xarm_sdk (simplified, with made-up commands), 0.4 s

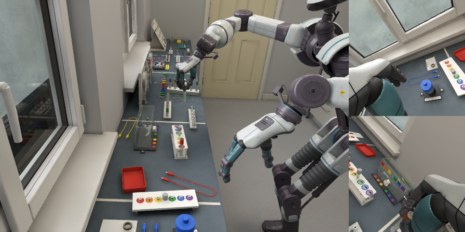R 709 -96 214, 3 1 -100, 85 52 3, 4, tips 22 45 152, 34 68 154, 9 70 154. L 489 674 307, 0 0 -100, -90 -44 0, 119, tips 22 14 152, 30 -130 154, 6 -130 154. Base. Camera 643 1279 777, 8 -88 -48, -99 -11 4
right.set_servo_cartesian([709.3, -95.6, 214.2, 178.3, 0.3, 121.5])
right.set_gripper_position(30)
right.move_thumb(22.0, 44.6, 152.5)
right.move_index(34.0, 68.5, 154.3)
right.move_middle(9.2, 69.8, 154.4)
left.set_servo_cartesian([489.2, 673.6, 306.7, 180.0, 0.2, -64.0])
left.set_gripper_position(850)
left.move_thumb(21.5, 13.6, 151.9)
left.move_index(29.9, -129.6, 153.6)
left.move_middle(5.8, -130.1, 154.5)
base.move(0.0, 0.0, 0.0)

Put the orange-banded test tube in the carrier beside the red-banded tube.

right.set_servo_cartesian([705.1, 32.4, 218.6, 177.7, 0.6, 110.5])
right.set_gripper_position(0)
right.move_thumb(22.8, 55.2, 149.0)
right.move_index(32.7, 63.2, 152.3)
right.move_middle(8.8, 64.0, 151.9)
left.set_servo_cartesian([489.3, 674.0, 307.9, 180.1, 0.1, -64.0])
base.move(0.0, 0.2, 0.0)
